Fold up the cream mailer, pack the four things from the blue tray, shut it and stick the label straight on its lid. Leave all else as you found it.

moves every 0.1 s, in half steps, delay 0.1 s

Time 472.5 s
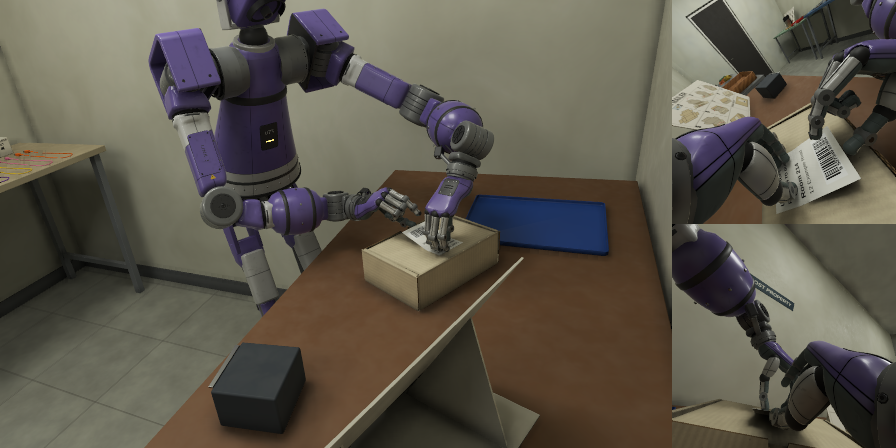C525 R532619500578543454516416447020t515522624i515571625m506544574r490540566e421605510 L545625482500600499568500573030t515475624i520431625m504431625r487430622e550572569

R473496529 L503520503i501498501
R466476519e469502494 L503506503
R455458510e459496484 L501492504m500496502
R442450495e445490475 L494484508t500501500
R428448480e430484468 L488480514t501499499i500501499m500499500
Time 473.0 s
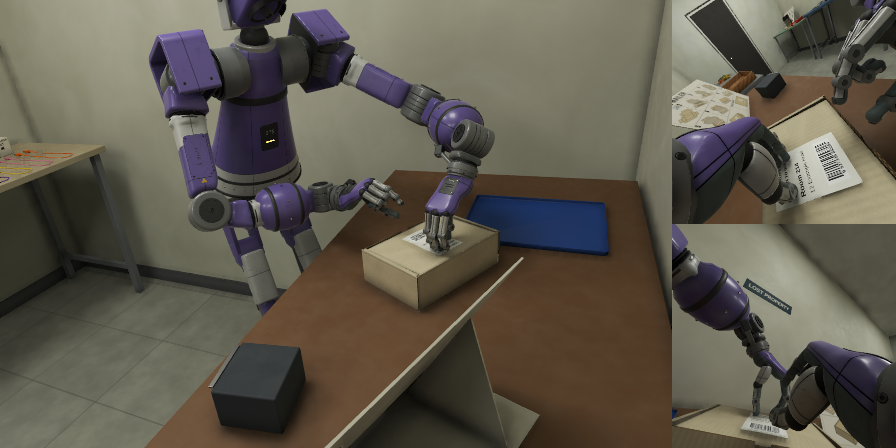C525 R522613505578544454516416447020t515522624i515571625m506544574r490540566e414606510 L545624483500600500569500573034t514477625i521429626m504428627r487430622e551571570

R420450469e422478462 L484488521i500502499m500503498
R417450460e416470459 L484492524
R415450455e412460460 L483492525
R420454457e419456465 L483492522m500501500
R450472476 L488496514
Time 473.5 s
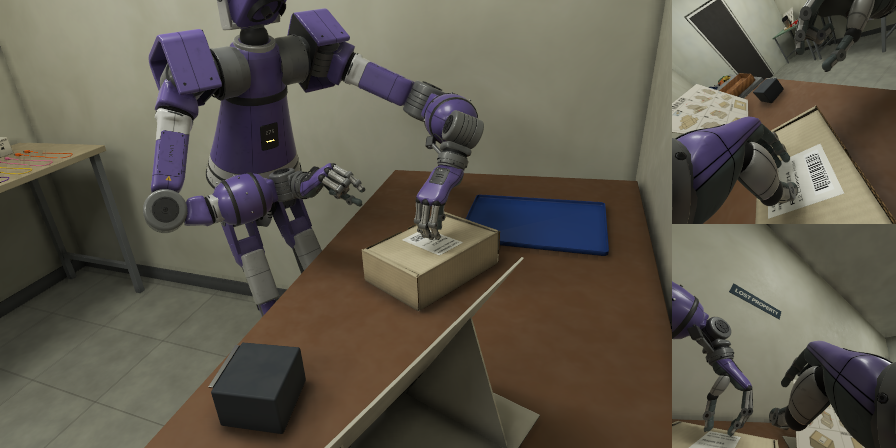C525 R500599496578543454516416448020t515522624i515571625m506544574r490540566e392599500 L541620489501600500568499573031t515476624i521431625m504430625r487430621e553571576

hold
hold
hold
hold
hold
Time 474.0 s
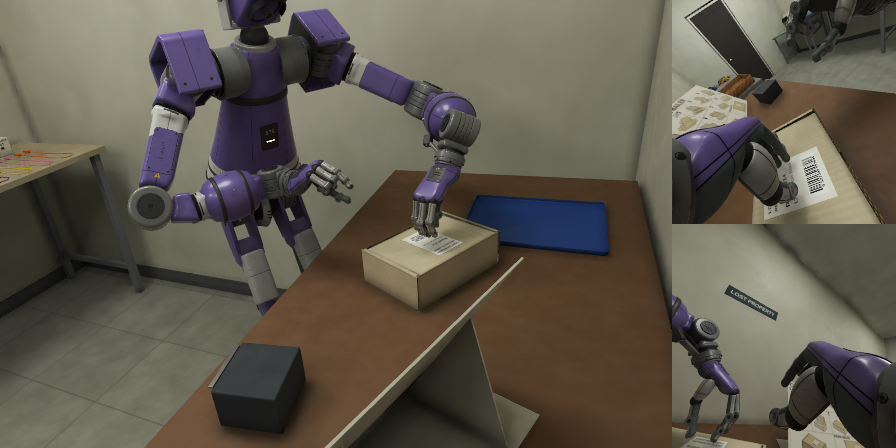C525 R496596494578543454516416448020t515522624i515571625m506544574r490540566e386595497 L540620490500600500568499573030t515476624i521431625m504430625r487430622e554571578

R499502499 L499502499
R499504499 L499502499
hold
hold
hold
L497516500
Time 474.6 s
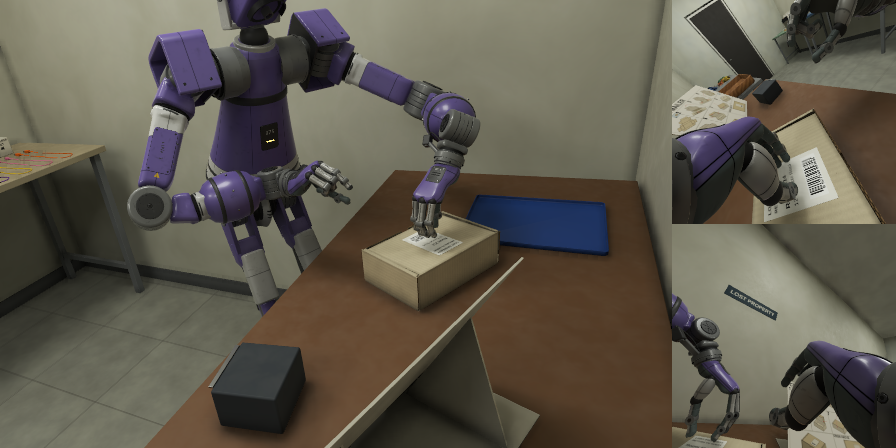C525 R495597494578543454516416448020t515522624i515571625m506544574r490540566e386595497 L540620490500600500569499573030t515476624i521431625m504430625r487430622e554571578

L497530500
L497538500
L499532499500498500500
L497522500
L500514503
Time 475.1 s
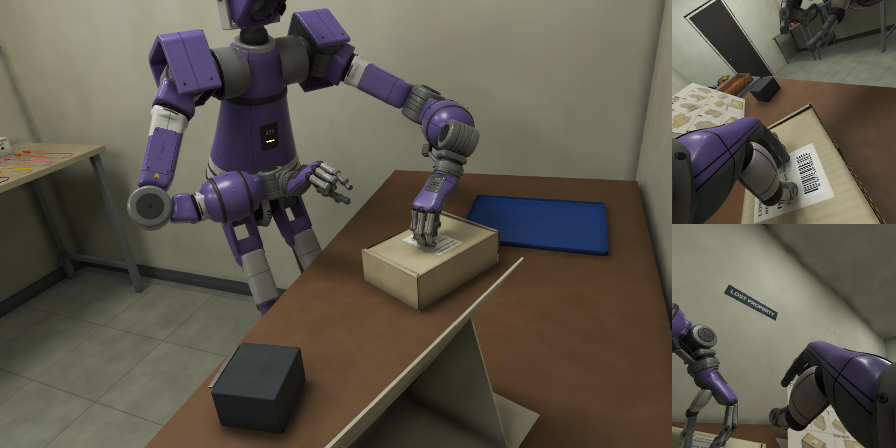C525 R495597494578543454516416448020t515522624i515571625m506544574r490540566e386595497 L539625489500600500568500573030t515476624i521431625m504432625r487430622e552573578

L500504503
L497492508
L478488532i500499501m501498501
L462490550m501499500
L470504540
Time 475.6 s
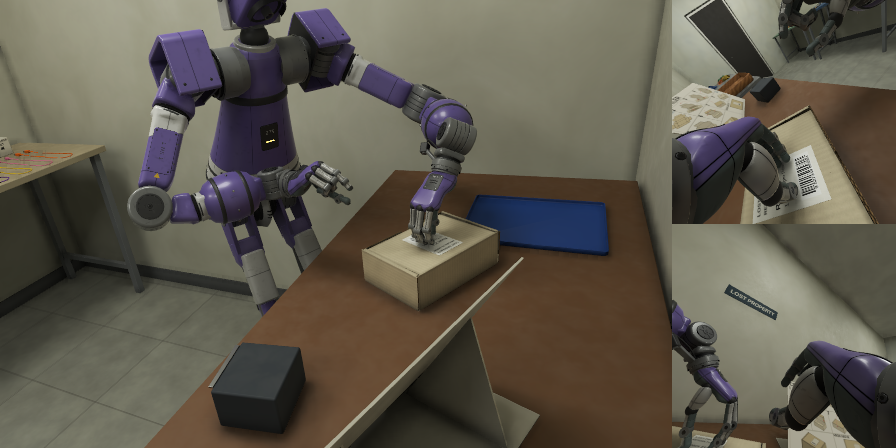C525 R496597494578543454516416448020t515522624i515571625m506544574r490540566e386595497 L537624492500600500568499573030t515476624i521431625m504430625r487430622e553573581

L490514515m500501500
L499520501i500501499
L500520500
L501518501
L504516499i500499500
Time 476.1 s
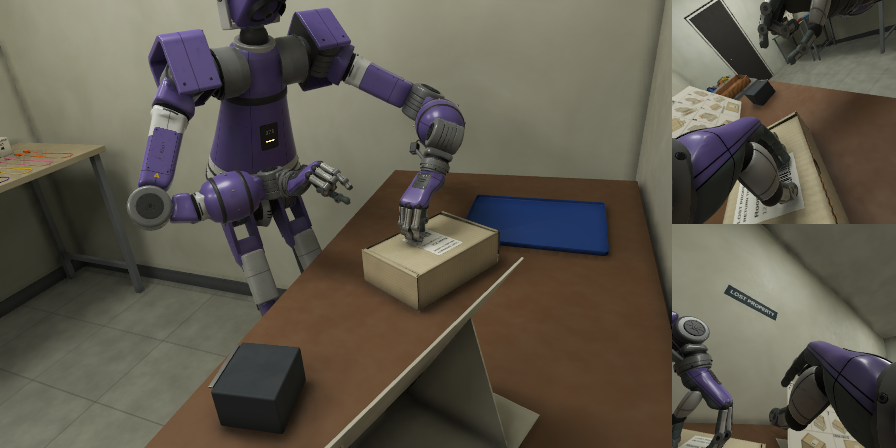C525 R495597494578543454515416448020t515522624i515571625m506544574r490540566e385595497 L533626497500600500568500573030t515476624i521431625m505432625r487430621e554574586

L513516485m499498501
L526514469t500498500i499500500m499500500
L532514461t498493499i499503500m500501500
L535514458t497492499
L535512458t497494499
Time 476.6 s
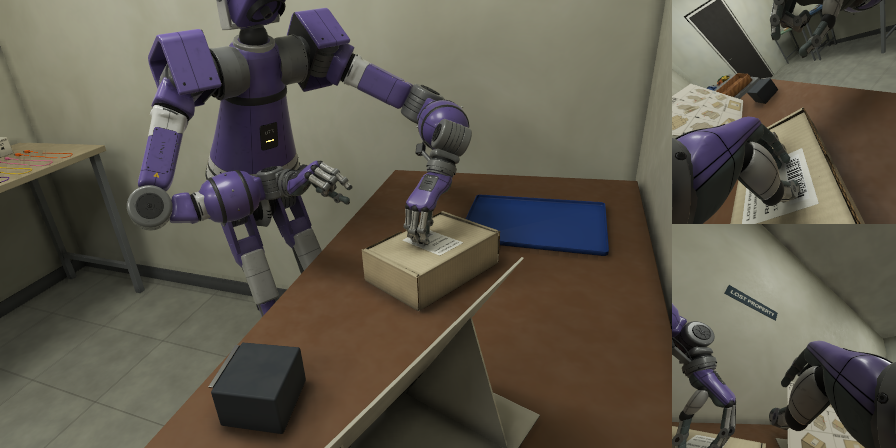C525 R495597494578543454516416448020t515522624i515571625m506544574r490540566e386595497 L538626491500600500568500573024t519473624i521434624m504434624r487430621e552574578

L535512458t497498500m500498501
L535512458t498502501i500497501
L535510461t498504501i500496501
L523512475t497505501
L512512489i500496501m500497501
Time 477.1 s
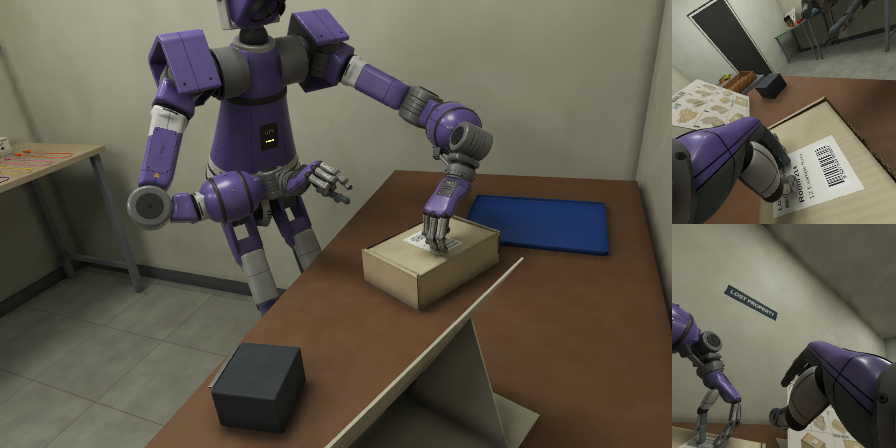C525 R495597494578543454515416448020t515522624i515571625m506544574r490540566e386595497 L545625481499600500568500573019t518469623i521436624m505434624r487430621e549572568

Lt497504501
Li500496501
Rt500496500i499504500 L504510501t497505501
R501496499t500490500i499510500 L504490501t497508501i500492501m499494501r500496500e510488504
R501490499t500486500i499515500 L504466501t497515501i500486501m499489501r500490500
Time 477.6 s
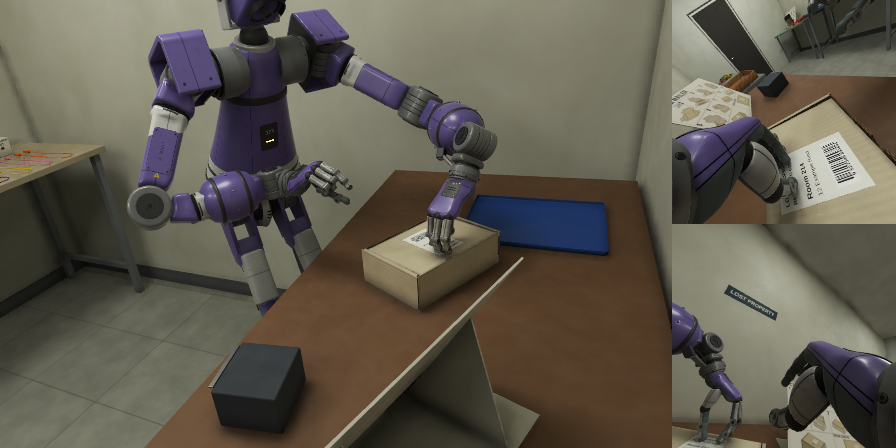C525 R495597494578543454516416448024t515520624i515574625m506544574r490540566e386595497 L546625480500600500568500573023t517471624i521434625m505432624r487430622e549572567

R500488500t500486500i500514500 L511446506t499517500i500484500m500485500r500488500
R500488500 L522444520r500490500
R500488500 L540446536t500507500m500494500r500494500
R500488500 L557448551
R500490500 L564450558
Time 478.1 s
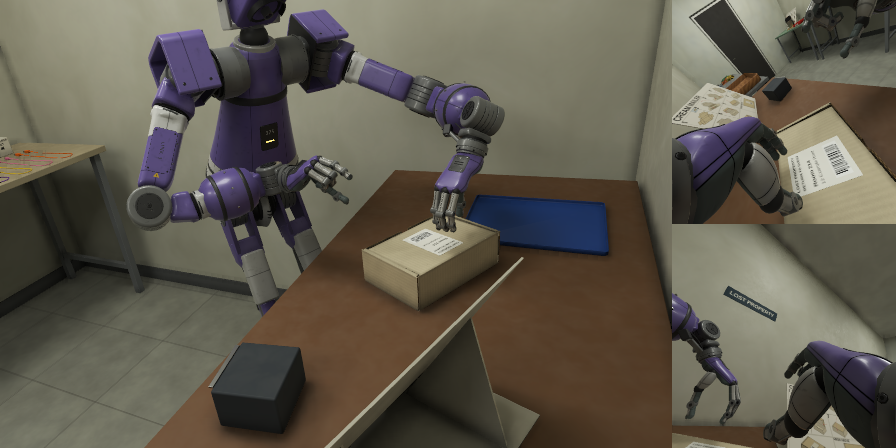C525 R495593494578543454516416448047t515504624i515589625m506544574r490540566e386595497 L552612486500600500568499573059t515490624i521416625m504416625r487416622e554566571

R500490500 L564450558501500499500
L564452558
R500498500 L560454553
L538472533
hold
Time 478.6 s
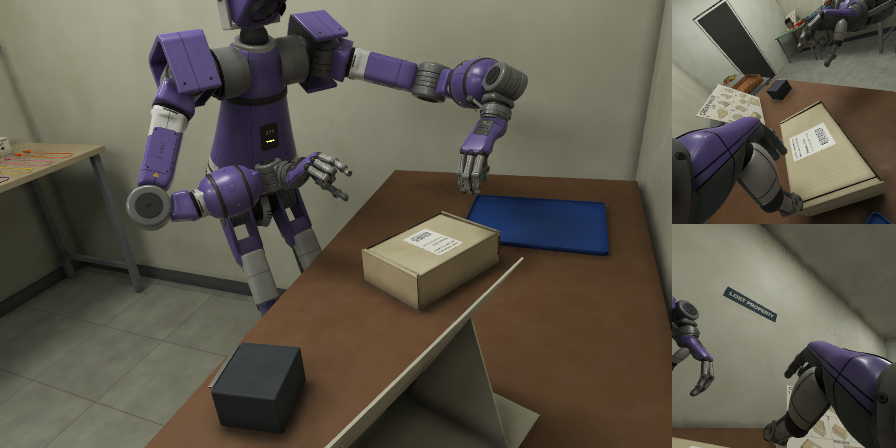C525 R495592494578543454516416448048t515504624i515589625m506544574r490540566e386595496 L568599500501600500568499574060t515491624i521416625m504416625r487415622e560560582

hold
hold
L501500501
L501500501
hold
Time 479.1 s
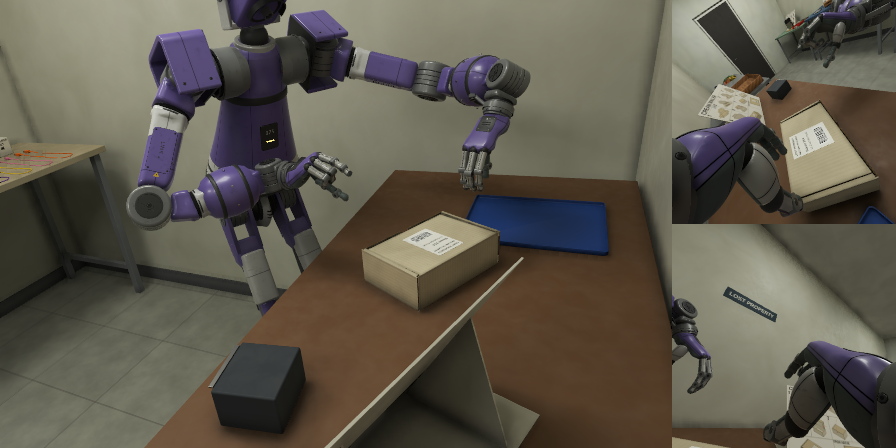C525 R495592494578543454516416448048t515504624i515589625m506544574r490540566e386595496 L569599501501600501568499573060t515491624i521416625m504416625r487415622e560559583

R501500501
hold
R500500500
hold
hold
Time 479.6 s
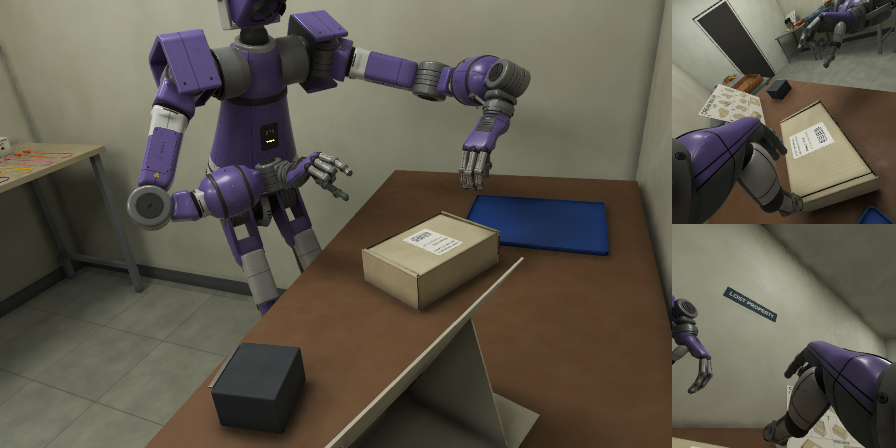C525 R496592494578543454516416448048t515504624i515589625m506544574r490540566e386595497 L569599501501600501568499573060t515491624i521416625m504416625r487415622e560559583

hold
hold
hold
hold
hold
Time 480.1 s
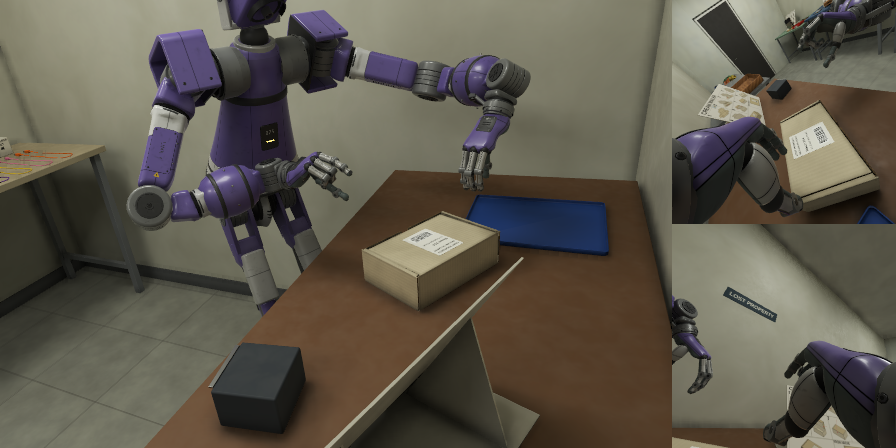C525 R496592494578543454516416448048t515504624i515589625m506544574r490540566e386595496 L569599501501600501568499573060t515491624i521416625m504416625r487415622e560559583

done
